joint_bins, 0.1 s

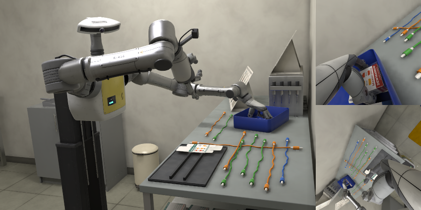R joints 76 84 -64 77 -34 80 -80, 626 -297 437, 6 100 -5, 11 -5 -99, 63, tips 15 28 134, 25 64 135, 5 150 123, -11 65 131. L joints 37 57 -33 79 60 -49 13, 752 477 24, 7 -5 -100, -99 14 -7, 63, tips 12 -11 134, 26 -88 135, 8 -91 135, -11 -46 60. Torso joints 733. Base. Camera 945 -1412 563, -38 90 -21, 92 37 -7

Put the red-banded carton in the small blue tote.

128 128 128 128 128 128 128 152 128 128 128 128 128 128 128 128 128 128 128 128 128 128 128 128 128 128 128 119 128 130 129 129 126 129 128 127 129 128 128 128 128 128 128 128
